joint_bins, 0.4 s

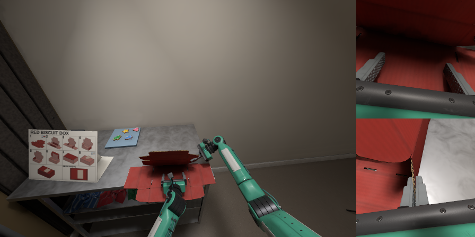R joints 35 18 -17 67 81 -93 -97, 655 -160 906, -8 83 -55, 95 23 20, 2. L joints 1 -6 -38 99 -46 -52 46, 572 -29 877, 90 -2 -43, -2 -100 0, 108. Torso joints 731. Base. Camera 139 -11 1545, 85 -9 -52, -11 -99 0

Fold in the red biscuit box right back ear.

131 125 133 116 133 124 176 0 128 128 128 128 128 128 128 251 128 128 128 128
